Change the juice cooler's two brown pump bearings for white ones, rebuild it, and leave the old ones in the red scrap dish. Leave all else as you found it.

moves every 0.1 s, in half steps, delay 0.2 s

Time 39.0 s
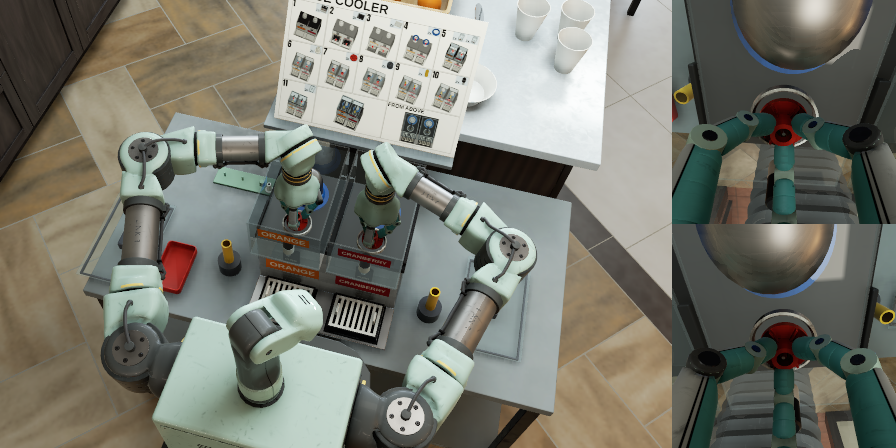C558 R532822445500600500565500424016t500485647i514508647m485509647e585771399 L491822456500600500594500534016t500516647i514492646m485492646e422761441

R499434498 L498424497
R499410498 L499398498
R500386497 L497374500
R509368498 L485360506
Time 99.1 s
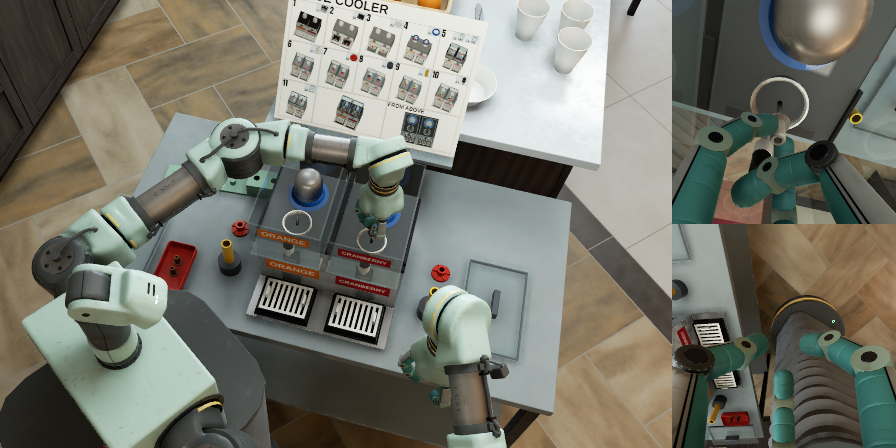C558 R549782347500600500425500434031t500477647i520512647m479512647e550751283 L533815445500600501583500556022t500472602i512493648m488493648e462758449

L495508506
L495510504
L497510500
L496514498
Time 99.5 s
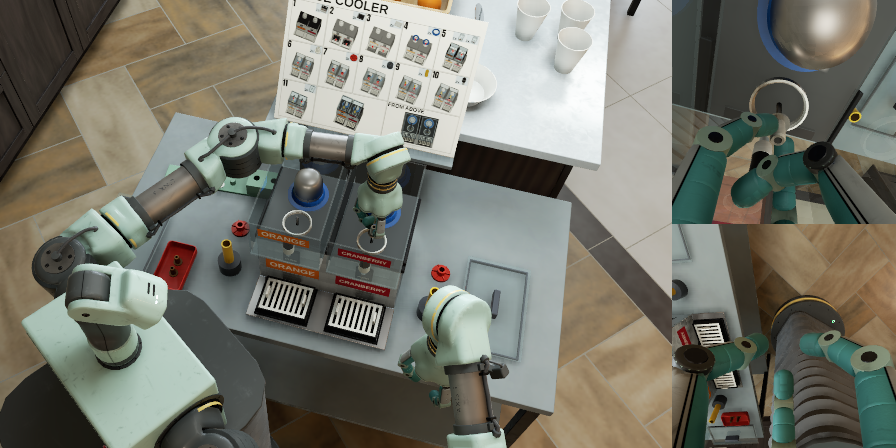C558 R549782347500600500425500434031t500477647i520512647m479512647e550751283 L533815445501600497583500556022t500472602i512493648m488493648e461759451

L496518498
L494522499
L496522501
L496522501
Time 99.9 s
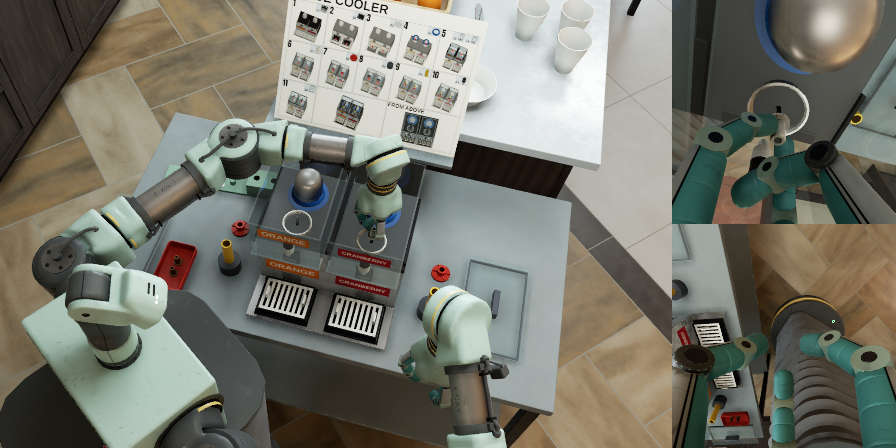C558 R549782347500600500425500434031t500477647i520512647m479512647e550751283 L533818445502600497583500556022t500472602i512493648m488493648e461761451

L497522500
L496522498
L496520498
L494514499
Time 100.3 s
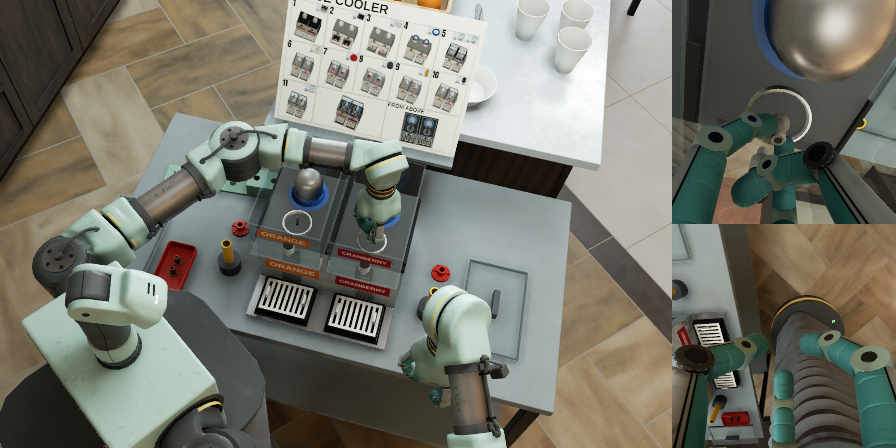C558 R549782347500600500425500434031t500477647i520512647m479512647e550751283 L533822446502600497583500556022t500472602i512493648m488493648e461763452

L496508501
hold
hold
hold
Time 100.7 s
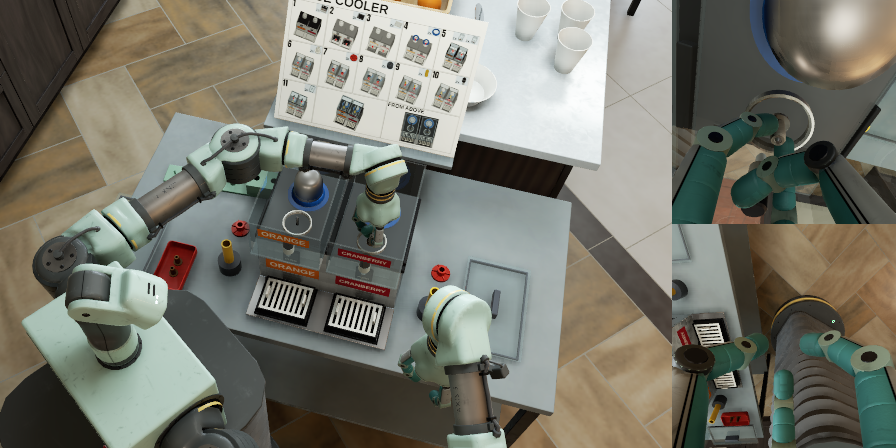C558 R549782347500600500425500434031t500477647i520512647m479512647e550751283 L533824445502600497583500556022t500472602i512493648m488493648e461765452

Li502499500m498499500
Lt500501500
Li502499500
Li502498500m498498500
Lt500500499m498498500
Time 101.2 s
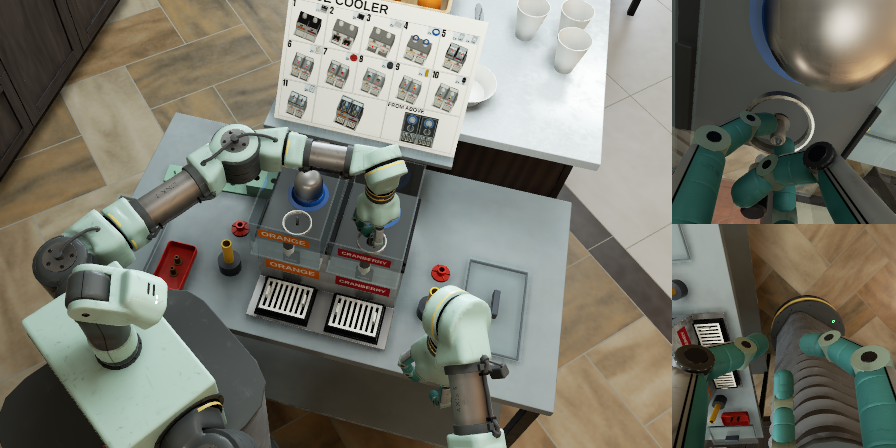C558 R549782347500600500425500434031t500477647i520512647m479512647e550751283 L533825445502600497583500556024t500472602i514492648m486493648e461765452

Lt500500498i502499500
Lt500500499i502499500m498499500
Li502499500m498499500
Lt500499502i502499500m498499500
Lt500499502i502499499m498499499
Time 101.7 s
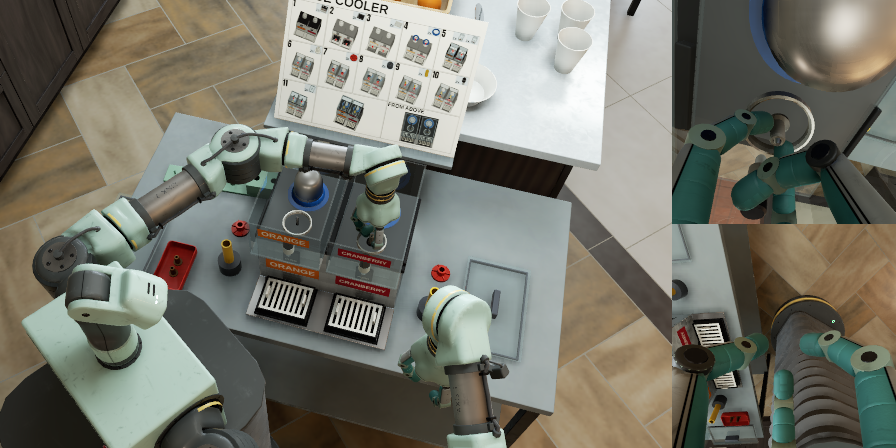C558 R549782347500600500425500434031t500477647i520512647m479512647e550751283 L533825445502600497583500556028t500472600i517490648m483490648e461765452

Li502499500m498499500
Li502499500m498499500
Lm498499499
Li501500499
L497494500t500500499i501500499
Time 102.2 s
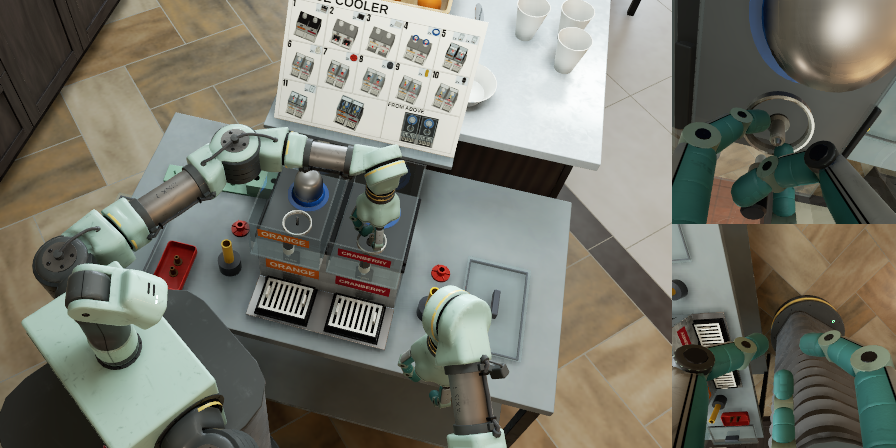C558 R549782347500600500425500434031t500477647i520512647m479512647e550751283 L533825445502600497583500556032t500471602i519489647m481489647e461765452

L497476500
L496456498t500500501
L494442499t500500501
L494438499
L494454499
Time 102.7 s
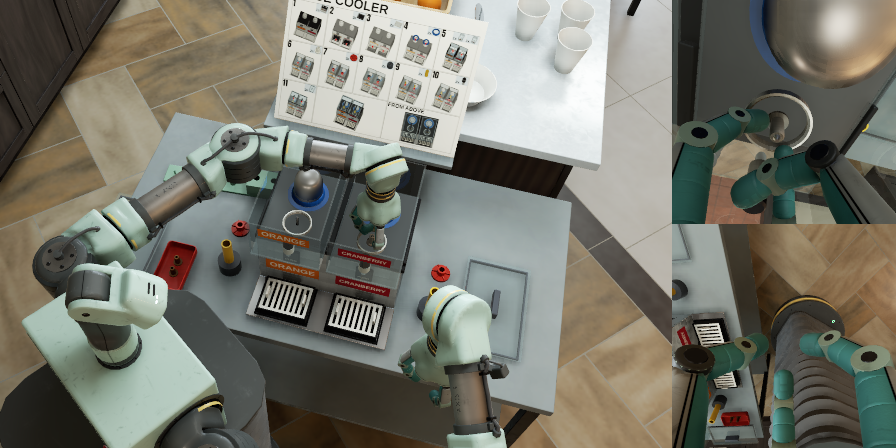C558 R549782347500600500425500434031t500477647i520512647m479512647e550751283 L533823446502600497583500556033t500471602i520489646m480489646e461764452

Lt500500499
hold
L496494501
Lt500500501
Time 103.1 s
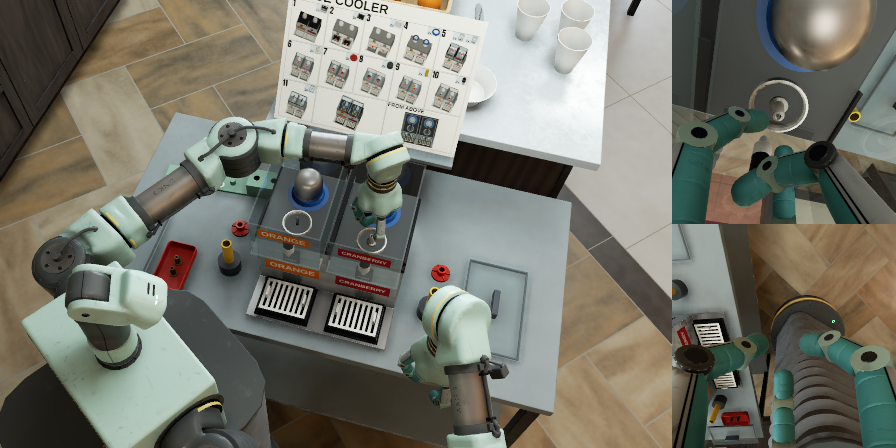C558 R549782347500600500425500434031t500477647i520512647m479512647e550751283 L533815445502600497583500556034t500471602i520489646m480489646e461759451

hold
L496492501t500512521i496502500m504502500
L497474500t500544543
L497450500t500539536
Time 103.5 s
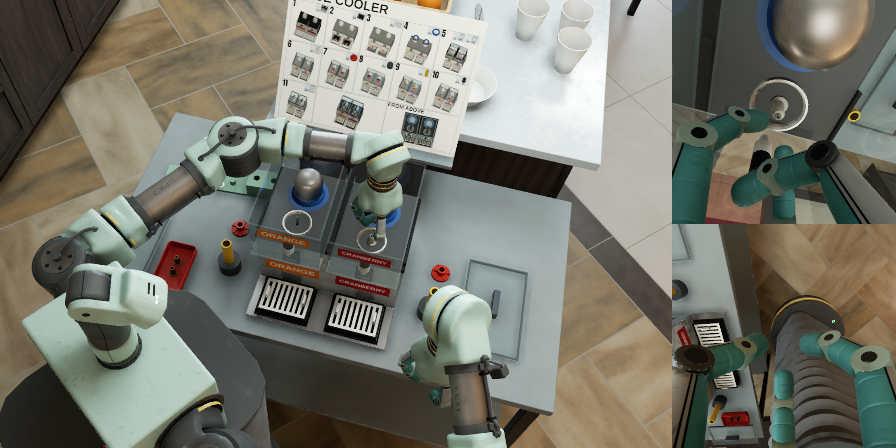C558 R549782347500600500425500434031t500477647i520512647m479512647e550751283 L533815446502600497583500556034t500471602i520489646m480489646e461759451

L496414498t500529521
L490384500t500514506
L476366505
L455366513500498500500t500504501
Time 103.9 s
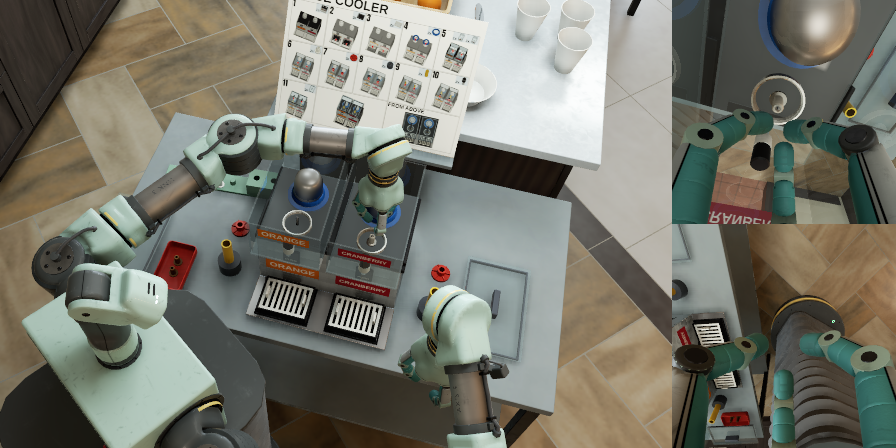C558 R549782347500600500425500434031t500477647i520512647m479512647e550751283 L533809446502600497583500556016t500511643i516491646m484490646e461755450

L423392527500492500500t500502501
L393424540500486500500e411460568
L368456551500480500500
L356478554498480501500
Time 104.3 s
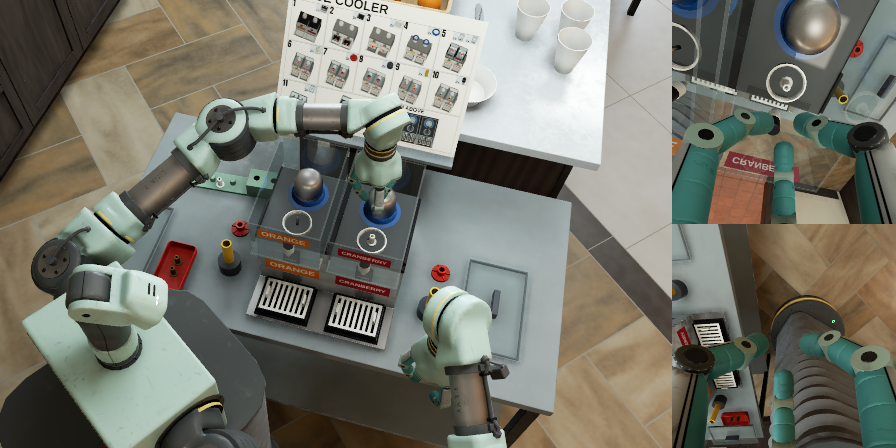C558 R549782347500600500425500434031t500477647i520512647m479512647e550751283 L530792447502600497583500556021t500518646i516491646m484491646e457742450

L353492554498480501500
L352496552498480501500
L352498552501480502500
L352498552501480502500
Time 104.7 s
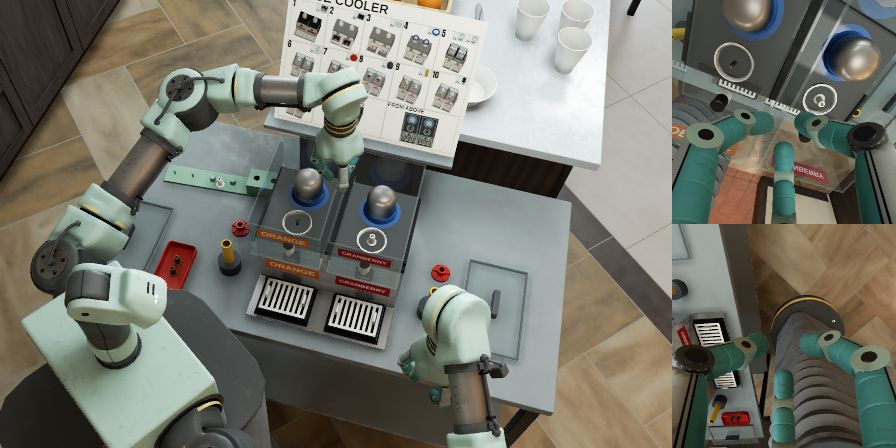C558 R549782348500600500425500434031t500477647i520512647m479512647e550751283 L509785455502600497576500565021t500519647i516491646m484491646e438740464

L353498554501482502500
L352500555500482503500
L352500555500482503500
L355504556500480503500
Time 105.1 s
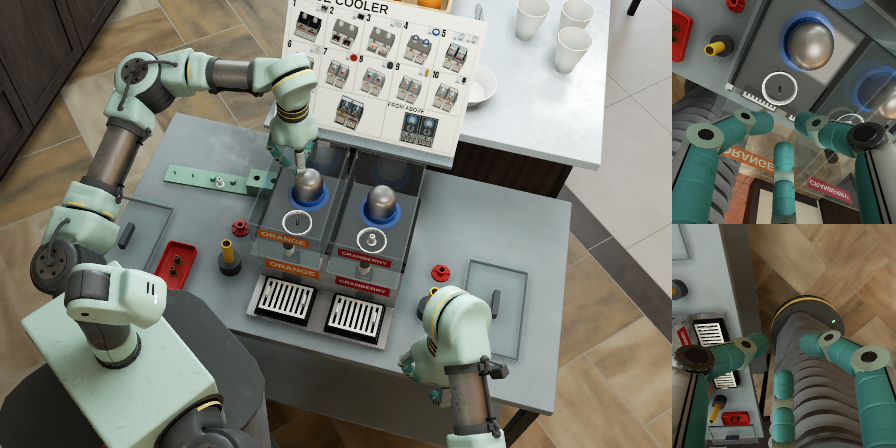C558 R549782347500600500425500434031t500477647i520512647m479512647e550751283 L487785464503600498569500573021t500519647i516491646m484491646e417741474

L359512558498480501500
L364524561498478501500
L373544567500478503500
L386564572501476502500
